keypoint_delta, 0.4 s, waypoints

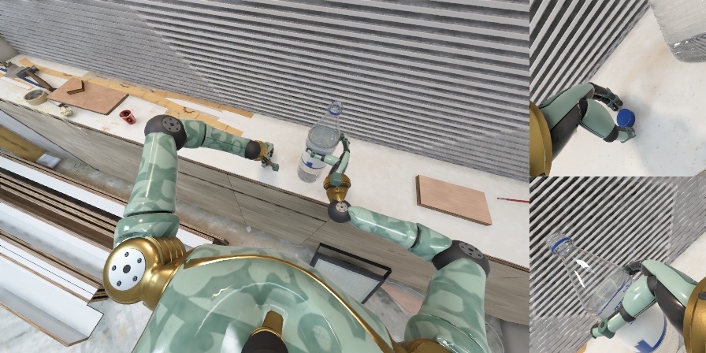R 168 392 333, -52 0 85, 85 0 52, 81, tips 13 -16 99, 18 94 100, 3 97 100. L 7 569 393, 0 100 0, -35 0 -94, 43, tips 13 -12 104, 20 -67 105, 5 -67 105. Camera 1484, 0 87 49, 100 0 0

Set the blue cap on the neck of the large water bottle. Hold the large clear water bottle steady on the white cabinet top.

R499500502t500496499i500504499m500501500 L500502500499500496502500505t500501500i500500500m500500500
